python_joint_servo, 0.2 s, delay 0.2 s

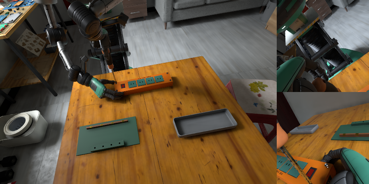R joints 15 13 -26 86 69 -42 4, 468 48 704, -20 81 -55, 97 24 0, 68, tips 15 6 124, 23 90 125, 6 89 125, -10 43 56, -22 42 51. L joints 101 18 -101 73 128 -103 -124, 444 47 899, -4 -2 -100, 100 1 -4, 24, tips 14 -27 124, 23 -65 125, 6 -67 126, -10 -43 56, -21 -38 54. Torso joints 218. Base. Camera 961 143 1237, -64 0 -77, 13 99 -10
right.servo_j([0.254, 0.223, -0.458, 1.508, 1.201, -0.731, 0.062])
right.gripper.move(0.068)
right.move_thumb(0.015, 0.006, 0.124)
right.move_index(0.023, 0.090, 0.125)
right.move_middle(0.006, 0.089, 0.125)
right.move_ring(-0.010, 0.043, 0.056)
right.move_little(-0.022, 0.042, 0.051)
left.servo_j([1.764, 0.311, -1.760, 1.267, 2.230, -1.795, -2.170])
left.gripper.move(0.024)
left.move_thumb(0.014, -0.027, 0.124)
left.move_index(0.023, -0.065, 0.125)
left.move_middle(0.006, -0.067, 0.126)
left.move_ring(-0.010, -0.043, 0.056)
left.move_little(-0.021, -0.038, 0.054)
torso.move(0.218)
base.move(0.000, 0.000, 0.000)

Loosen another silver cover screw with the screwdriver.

right.servo_j([0.256, 0.223, -0.459, 1.506, 1.202, -0.733, 0.063])
right.gripper.move(0.053)
right.move_thumb(0.018, 0.036, 0.121)
right.move_index(0.023, 0.075, 0.125)
right.move_middle(0.006, 0.073, 0.123)
right.move_ring(-0.010, 0.042, 0.056)
right.move_little(-0.021, 0.041, 0.051)
left.servo_j([1.752, 0.306, -1.759, 1.253, 2.228, -1.797, -2.180])
left.gripper.move(0.009)
left.move_thumb(0.017, -0.054, 0.115)
left.move_index(0.022, -0.054, 0.121)
left.move_middle(0.006, -0.052, 0.120)
left.move_ring(-0.011, -0.043, 0.055)
left.move_little(-0.020, -0.038, 0.054)
